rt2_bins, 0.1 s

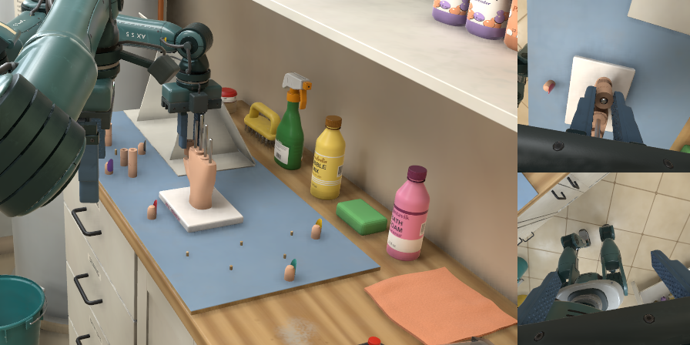R 252 -139 349, 0 0 -100, 0 -100 0, 110. L 399 449 138, 0 0 -100, 94 35 0, 20. Base. Camera 318 -960 735, 14 89 -42, 99 -12 7

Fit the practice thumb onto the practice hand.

0 128 128 128 128 128 128 0 128 128 125 128 128 128 255 128 128 128
